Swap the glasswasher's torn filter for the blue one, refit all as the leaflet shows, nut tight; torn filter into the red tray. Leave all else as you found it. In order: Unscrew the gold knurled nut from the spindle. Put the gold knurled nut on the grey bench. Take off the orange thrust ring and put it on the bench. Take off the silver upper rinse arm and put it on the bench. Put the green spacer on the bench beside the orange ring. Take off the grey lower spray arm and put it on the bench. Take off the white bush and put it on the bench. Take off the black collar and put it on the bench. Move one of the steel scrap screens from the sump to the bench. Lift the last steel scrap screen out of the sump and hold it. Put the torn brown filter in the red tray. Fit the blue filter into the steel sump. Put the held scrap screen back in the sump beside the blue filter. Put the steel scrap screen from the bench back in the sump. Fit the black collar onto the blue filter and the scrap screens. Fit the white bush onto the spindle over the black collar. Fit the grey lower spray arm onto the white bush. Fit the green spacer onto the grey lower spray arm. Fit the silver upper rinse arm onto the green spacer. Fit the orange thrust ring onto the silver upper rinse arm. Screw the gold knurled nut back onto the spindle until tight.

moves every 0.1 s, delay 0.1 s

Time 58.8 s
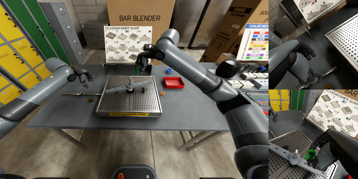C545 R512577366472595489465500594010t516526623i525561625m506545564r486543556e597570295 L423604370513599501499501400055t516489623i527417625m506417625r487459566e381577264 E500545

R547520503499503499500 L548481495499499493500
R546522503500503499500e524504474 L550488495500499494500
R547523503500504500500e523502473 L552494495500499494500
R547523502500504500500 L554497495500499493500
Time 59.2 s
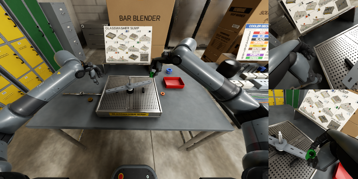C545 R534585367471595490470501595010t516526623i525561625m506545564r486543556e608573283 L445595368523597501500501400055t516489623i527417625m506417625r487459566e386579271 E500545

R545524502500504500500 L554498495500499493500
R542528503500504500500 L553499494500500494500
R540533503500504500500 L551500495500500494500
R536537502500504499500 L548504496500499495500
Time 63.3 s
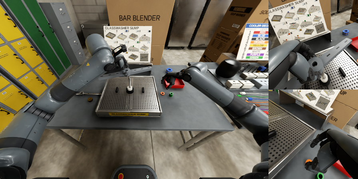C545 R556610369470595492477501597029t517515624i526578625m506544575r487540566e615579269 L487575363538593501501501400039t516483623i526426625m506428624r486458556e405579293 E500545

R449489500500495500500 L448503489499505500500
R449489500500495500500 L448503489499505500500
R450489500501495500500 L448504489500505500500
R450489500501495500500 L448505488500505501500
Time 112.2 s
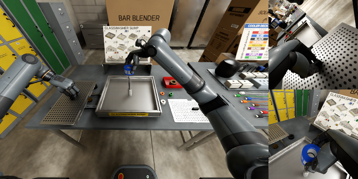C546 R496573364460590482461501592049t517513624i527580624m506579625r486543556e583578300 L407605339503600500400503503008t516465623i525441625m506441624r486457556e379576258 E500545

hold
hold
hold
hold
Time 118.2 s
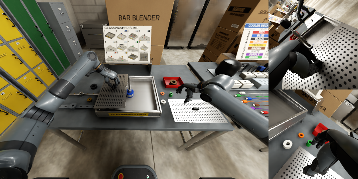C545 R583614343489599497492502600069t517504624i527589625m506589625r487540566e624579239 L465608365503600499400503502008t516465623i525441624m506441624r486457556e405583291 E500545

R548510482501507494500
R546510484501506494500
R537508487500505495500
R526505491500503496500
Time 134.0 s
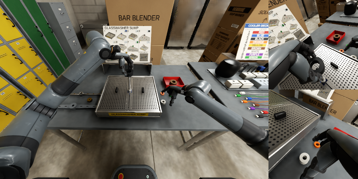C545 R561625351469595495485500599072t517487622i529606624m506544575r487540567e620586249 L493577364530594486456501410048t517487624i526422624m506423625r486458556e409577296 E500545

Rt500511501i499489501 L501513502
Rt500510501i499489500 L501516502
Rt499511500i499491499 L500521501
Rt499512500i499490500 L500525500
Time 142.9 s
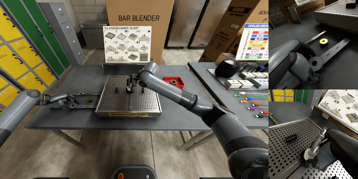C545 R495612365472595488460500592018t517523624i526569625m506545564r486543557e587587293 L391634342536593490471501404055t517489624i527417625m506417625r487460567e380588237 E500545

Rt500511497i499490497 L500500501
Rt501513497i499488497m500500499
Rt501514497i499487497
Rt502516497i499486496 L500500501
Ri499485495
Rt502516496
Ri499485496
L500500501
hold
R500502501t501508499i499492498 L500501501t500495500i500504500m500505500
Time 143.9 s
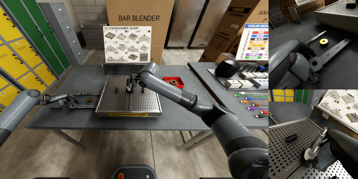C545 R495612365472595487460500592017t517523623i525568625m506545563r486543557e587587293 L391634342536593490471501404055t517489624i527417625m506417625r487460567e380588237 E500545

R500501501t500499500i500499500
R500500501t500499500i500501500 L500501500i500505500m500505500
Rt500499500i500502500 Lt500496500i500505500m500505500
Rt500499500i500502500 Lt500496500i499506500m500505500
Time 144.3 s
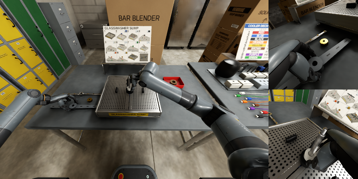C545 R495612365472595487460501592020t516521624i526569625m506545563r486543557e587587293 L391635342536593490471501404046t517485624i526422625m506422625r487460567e380588237 E500545

Rt500498500i500503500 Lt500496500i500500499m500505500
Rt500493500i500506500m500499504r500498504 Lt500501500m500505500
Ri501506500m500500506r500498506 Lt500494499i500505499m500503499
Rt500496500m500500506r500498507 Lt501483497i499511499m500507498r500500497
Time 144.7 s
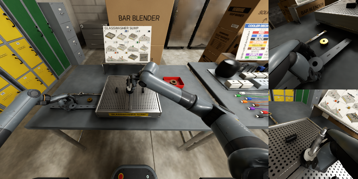C545 R495612365472595487460501592026t516517624i526574625m506544565r487542559e587587293 L391634342536593490471501404043t517484624i526423624m506426625r487460567e380588237 E500545

Ri500503500m500500506r500499505 Lt502472494i499516498m500511496
Rm500500505r500499504 Lt503470492i499515497m500513495r500500497
Rm500499505 Lt503470492i499517496m500514495r500500497
Lr500500497
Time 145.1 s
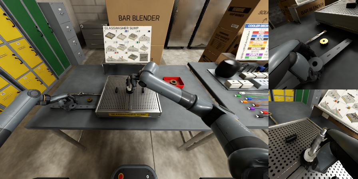C545 R495612365472595487460501592030t516515624i526578625m506544573r487540565e587587293 L391635342536593490471501404039t516482624i526425625m506427624r487459564e380588237 E500545

R503493500r500500501 L500493500r500500497
R506481502 L500480500r500500497e495490498
R516473506 L502468500e493486498
R529474511 L504460500r500499497e494487499
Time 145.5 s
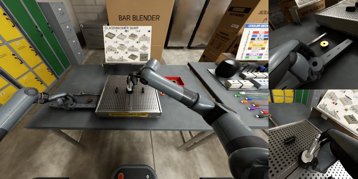C545 R497606365472595487460501592030t516515624i526578625m506544575r487540567e588585294 L392629342536593490471501404039t516482624i526425625m506427624r487459560e379586236 E500545

R542483513500501500500 L510457501500500500500e494486501
R550494510500503500500 L517456504e494484503
R554504504500504500500 L526459506500499500500t505470492r500499499
R554509501500505500500e530498475 L534463507500497500500
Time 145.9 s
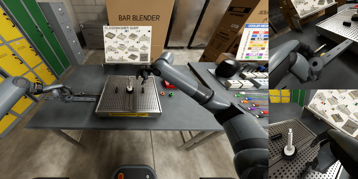C545 R516601370472595488463500593030t516515624i526578625m506544575r487540567e596581291 L397610343536593490472501404039t516482624i526425625m506427624r487458558e377580237 E500545

R554512500500506500500e529496474 L539467508500496500500
R554512500500506500500e526497473 L540470508500495500500
R555513500499505500500 L541471509500495500500
R554512500499505500500 L541472509500496499500
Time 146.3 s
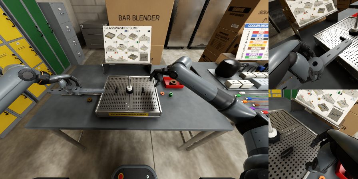C545 R540606370471595491471500596030t516515624i526578625m506544575r487540567e609580279 L414596347536593492478500402039t516482624i526425625m506428624r487458557e375574240 E500545

R553514500500505500500 L541471509501496499500
R553517500500505500500 L541471508501496500500
R551522499500506500500 L542473508500496500500
R547527500500506500500 L543476509500496500500
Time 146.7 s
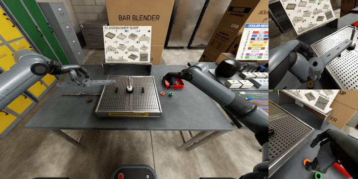C545 R564612370470595493478500598030t516515624i526578625m506544575r487540567e617578268 L433583351537593495484501401039t516482624i526425625m506428624r487458557e375568249 E500545

R539527500500505500500 L544481510501495499500
R529521500500504499500 L547487511501495499500
R517513500 L548493511500496499500
R507506500 L549497511500496500500
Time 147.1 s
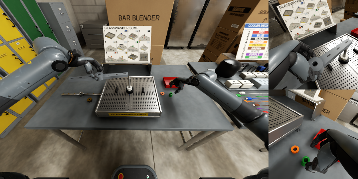C545 R579623369470595495485500599030t516515624i526578625m506544575r487540567e619579261 L453576355537593497491501400039t516482624i526425625m506428624r487458557e378565264 E500545

L549500511501496500500
L549500511501496499500
L549500511501496499500
L548499511501496500500
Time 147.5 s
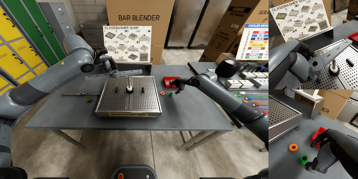C545 R580624369470595495485500599030t516515624i526578625m506544575r487540567e619580260 L475576360537593499497500400039t516482624i526425625m506428624r487458557e388568281 E500545

L542499509500496500500
L531500506500497500500
L518500504
L507499501
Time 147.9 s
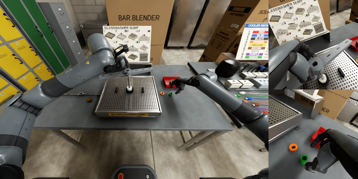C545 R580624369470595495485500599030t516515624i526578625m506544575r487540567e619580260 L492576363537593501502500400039t516482624i526425625m506428624r487458557e401569294 E500545

hold
L499500499
hold
hold
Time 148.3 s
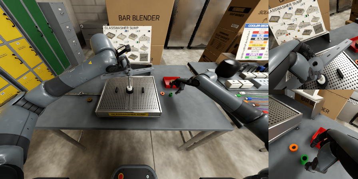C545 R580624369470595495485500599030t516515624i526578625m506544575r487540567e619580260 L493576364537593501502501400039t516482624i526425625m506428624r487458557e403569295 E500545

R495507498t501503500i500497500 L499504501
R491514496t501505500i500495500 L499509501
R493518497t500505500 L499514501500500499500
R497519499t500503500 L499516501
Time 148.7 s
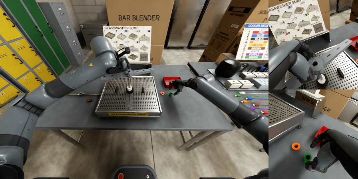C545 R577628368470595495485500599025t517518624i526575625m506544575r487540567e619581260 L492579364537593501502501400039t516482624i526425625m506428624r487458557e402570295 E500545

R499518500t500511498i499489498m500500498r500500498 L500519500
R500514500t500501500i500498500m500501500r500501500 L500522500
R501508500t500509498i499491498m500500498r500500498 L500529500t504470492m500512496r500499499
R500503500t500495501i501505501m500500501r500500501 L500536500
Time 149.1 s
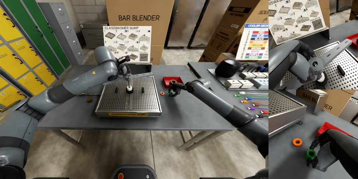C545 R577635368470595495485500599016t517524623i525568624m506544574r487540566e617584260 L492588364538593501501501400039t517482624i526425625m506428624r486458557e401574293 E500545

L499534501e497511492
L499529501
L499523500
L500517501
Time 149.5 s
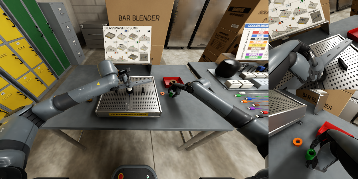C545 R577635368470595495485500599021t517520624i526572625m506544575r487540567e617585260 L492602364538593501502501400039t517482624i526426625m506428624r486457556e401580289 E500545

L500509501
hold
hold
hold
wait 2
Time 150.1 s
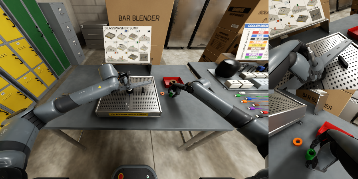C545 R577635368470595495485500599022t517520624i526572625m506544575r487540567e617585260 L492605365538592501501501400039t517482624i526426624m506428624r486457556e401582288 E500545

R499501501
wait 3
Rt500507500i500496500 L500501500t501484498i499508499m500506499
R500501501 L500500500t500501500i500501500m500501500
Ri500496500 Li500499500m500499500
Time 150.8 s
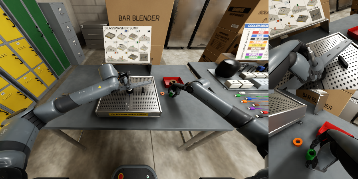C545 R577635369470595495485500599021t517521624i526572625m506544575r487540567e617585260 L492605364538593501502501400039t517483624i526425625m506428624r486457556e401582288 E500545

Rt500505500i500496500 Lt500501500i500498500m500498500
Rt500504500i500496500 Lt500501500i500498500m500498500
Rt500504500i500496500 L500500500t500502500i500497500m500497500
Rt500502499i500498499 Lt500507500i501492500m500491500r500502504
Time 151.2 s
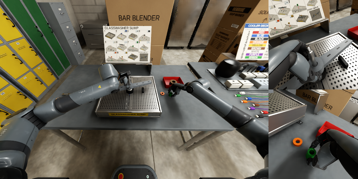C545 R577635369470595495485500599011t517528624i525567625m506544575r487540567e617585260 L492605364538593501502501400044t517485624i526423625m506426624r486457556e401582288 E500545

Rt501508498i500493498m500500498r500500498 Lt500506500i501493500r500501505
Rt501513496i499487496m500500497r500500497 Lt500503500i500496500r500501505
R500500499t502515496i499486496 Lr500501506
Rt502515496i499485496m500500497r500500497 Lm500499500
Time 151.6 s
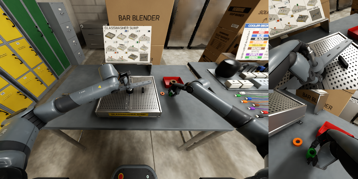C545 R577635369470595495485500599009t516529623i525565624m506544573r487540565e617585260 L492605364538593501502501400057t517491624i527416625m506418625r487458561e401582288 E500545

Rm500500497r500500497 Lr500501504
R500498500m500500497 L499498500
R500487500t504515496i499486495m500500497r500500497 L496487500
R499474500 L490476499r500500501
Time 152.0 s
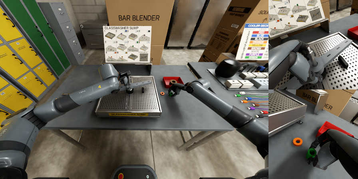C545 R577635368470595495485500599008t515530623i525564625m506544570r487540561e617585260 L492605364538593501502501400057t517490624i527417625m506417625r487459566e401582288 E500545

R495465499m500500497r500501497 L477474498
R488461499500499500500e505484505 L464477499500500501500
R478461498500497500500m500500497r500501498 L454485501500500502500
R471461498500496500500 L450492502500500504500
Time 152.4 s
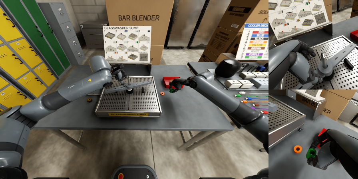C545 R574621368470595495484500599008t515530623i525564625m506544566r487541558e619579261 L482595364537593502502501400057t517490624i527417625m506417625r487459567e394576285 E500545

R468461499499496500500 L448498503499501505500e477481477
R468461499499496500500m500501498r500501499 L448501504499501506500
R466463498500496500500 L448502505500500506500
R463465497500496501500 L448503504500500506500
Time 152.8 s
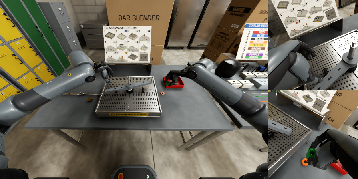C545 R561604368471595493479501598008t515530623i525564625m506544564r487542557e618575267 L460593366531595501501501400057t517490624i527417625m506417625r487459567e384569275 E500545

R459469497500496501500 L448505504500501507500
R457473497500496500500 L449509505500501507500
R456476498500496500500 L451516505500500506500
R454478498500496500500 L453522504500500506500
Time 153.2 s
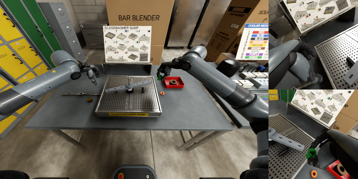C545 R543590367471595491473501596009t515530623i525564625m506545563r486542557e613573277 L436595368521598501500501400057t517490624i527417625m506417625r487459567e379563266 E500545

R454479497500496500500 L455526504500501506500e495496487
R454479497500496501500t505515495 L456528504500501506500e497497492
R453483497500496501500 L457529504500500507500
R452487497500496500500 L457529504500500507500
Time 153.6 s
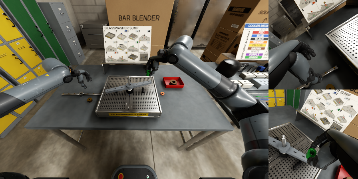C545 R523581366471595489467501594009t516530623i525564625m506545563r486542557e604571289 L416607370513599501498501400057t517490624i527417625m506417625r487459567e376562260 E500545

R451492497500496500500 L457528504500500506500
R453497497501497500500 L459527503500501505500
R463499497501497500500 L468522502500501505500
R475499498 L478515502500500504500
